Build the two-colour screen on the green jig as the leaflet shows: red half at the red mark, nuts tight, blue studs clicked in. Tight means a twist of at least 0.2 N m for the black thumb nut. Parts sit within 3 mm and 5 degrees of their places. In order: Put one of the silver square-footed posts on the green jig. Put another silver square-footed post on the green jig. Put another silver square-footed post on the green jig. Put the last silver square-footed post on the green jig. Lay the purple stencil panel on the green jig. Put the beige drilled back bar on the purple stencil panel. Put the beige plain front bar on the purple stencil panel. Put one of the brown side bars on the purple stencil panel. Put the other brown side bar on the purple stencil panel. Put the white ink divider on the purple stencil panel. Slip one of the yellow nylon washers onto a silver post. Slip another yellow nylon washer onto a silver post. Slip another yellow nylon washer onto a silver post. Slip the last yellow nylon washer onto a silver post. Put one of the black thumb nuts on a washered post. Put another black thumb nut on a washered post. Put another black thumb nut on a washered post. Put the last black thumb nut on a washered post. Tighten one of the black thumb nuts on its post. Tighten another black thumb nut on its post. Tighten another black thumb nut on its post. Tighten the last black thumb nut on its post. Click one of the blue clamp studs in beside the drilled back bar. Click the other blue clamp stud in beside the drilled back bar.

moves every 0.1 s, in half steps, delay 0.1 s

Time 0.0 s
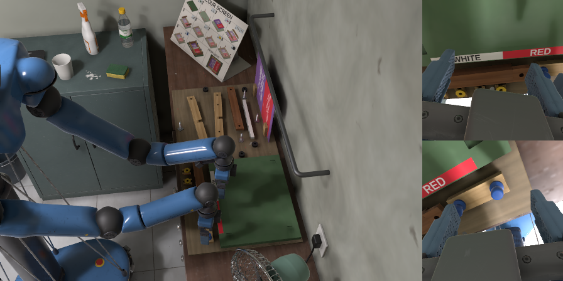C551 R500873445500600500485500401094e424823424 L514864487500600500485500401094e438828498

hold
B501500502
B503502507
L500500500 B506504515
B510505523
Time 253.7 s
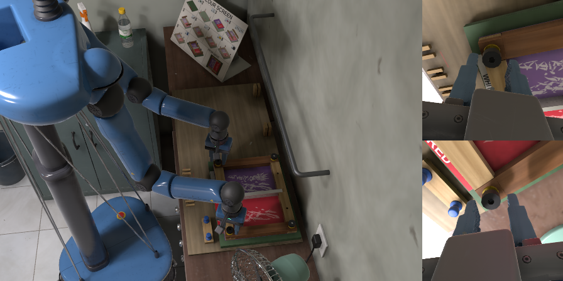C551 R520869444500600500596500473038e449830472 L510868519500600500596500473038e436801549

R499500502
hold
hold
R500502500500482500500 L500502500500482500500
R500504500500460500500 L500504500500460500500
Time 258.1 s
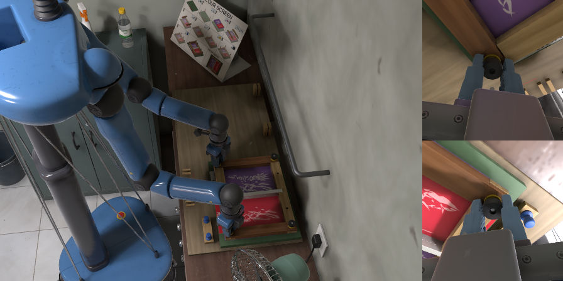C551 R520873445500600500432500427025e447831473 L510873520501600500432500427025e436802549

R500500500500618500500 L499500502500616500500
R500500500500618500500 L500500500499618502500
R500500500500616500500 L500500500500618503500
R500500500498616499500 L500500500500616500500
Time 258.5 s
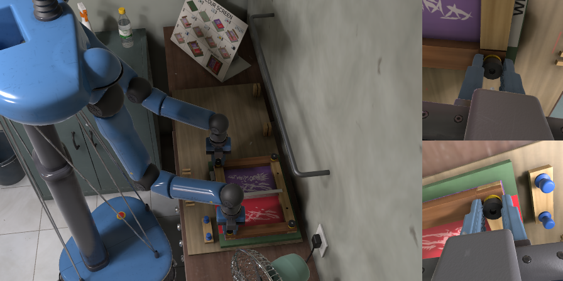C551 R520873445499600500400499508025e447831473 L510873521500600500400500507025e436801549

R500500500498610499510 L500500500500610500510
R500498500501568498508 L500500500500568500508
R502498501501524498500 L500500500500524500500
hold
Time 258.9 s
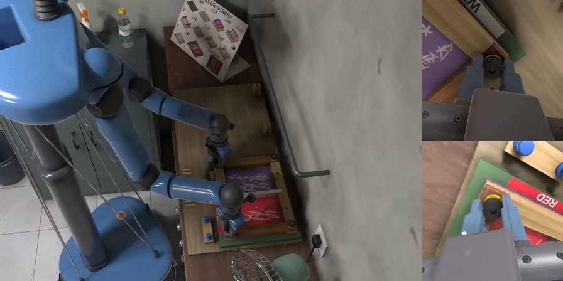C551 R520873445500600500431500572025e447831473 L510873520500600500431500572025e436801549

hold
R500500500
R498500499500492500500 L499498502500492500500
R498500499500450500500 L498498499500450500500
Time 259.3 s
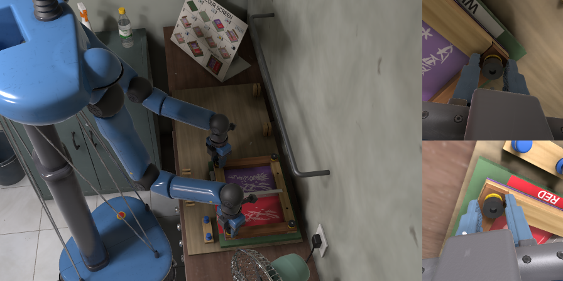C551 R520873445500600500432500573033e447831473 L510873521500600500432500573033e436801549

R500500500500406500500 L498500499500406500500
R500500500500386500500 L500500500501386498500
R500498500500382500500 L499500502501382498500
R499498502500384500500 L500498500500384500500
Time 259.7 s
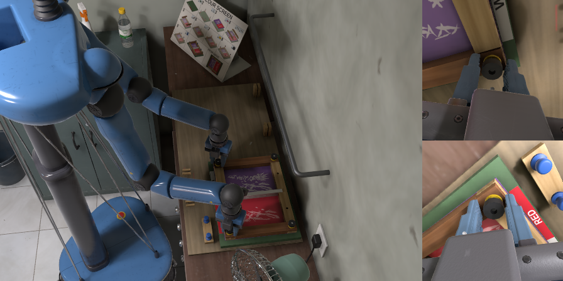C551 R520873445500600500403500523033e447831473 L510873521500600500403500523033e436801549

R499500502500384500500 L500498500500384500500
R500500500500382500500 L500500500500382500500
R498500499500382500500 L499500502500382500500
R498500499498382499500 L500498500500382500500
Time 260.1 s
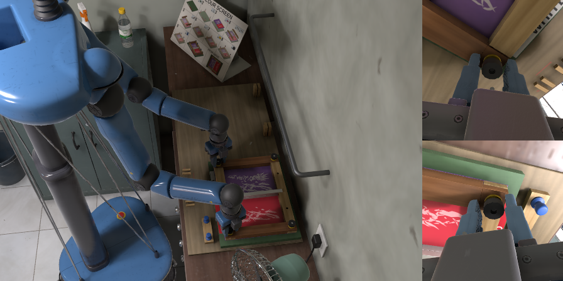C551 R520873445500600500421500439033e447831473 L510873520500600500421500438033e436801549

R500500500498384499500 L500500500500382500500
R500498500500384500500 L498500499500384500500
R500498500500382500500 L500500500502384501500
R500500500500382500500 L500500500502382501500
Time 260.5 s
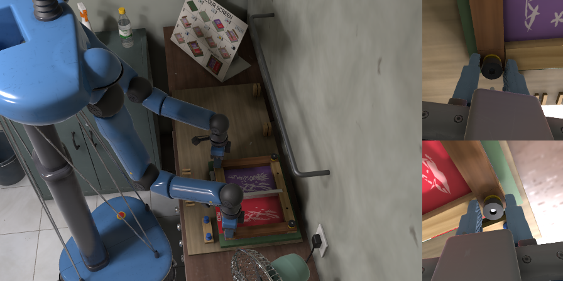C551 R520873445500600500498500400033e447831473 L510873521500600500499500400033e436801549

R500500500500382500500 L500498500501382498500
R500500500500384500500 L497500500501384498500
R499498502498384499500 L498500499501384498500
R499498502498382499500 L500498500500382500500
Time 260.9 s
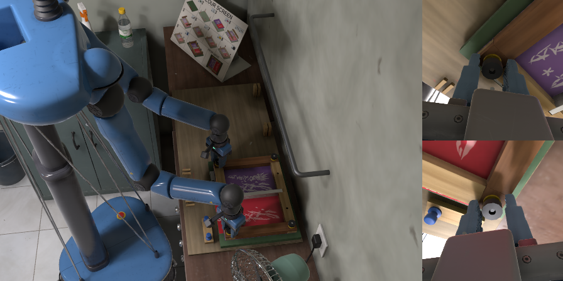C551 R520873445500600501577500436033e447831473 L509873521500600500577501436033e436801549

R498500499500390500486 L500498500500390500486
R500500500500432500500 L500498500500432500500
L500500500
hold
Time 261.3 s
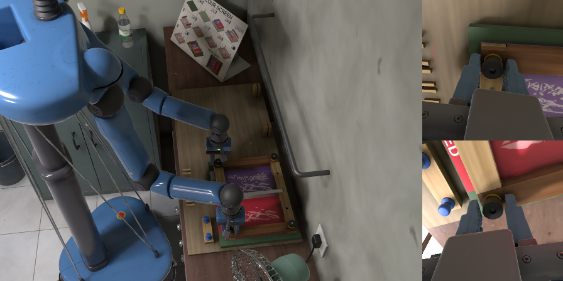C551 R520873445500600500600500504033e447831473 L510873520499600500600501505026e437800549

R500500500500500500500 L499500502501500498500
L500500500501500498492
R500500500500508500492 L500500500500508500500
R500500500500550500500 L500500500499550502500
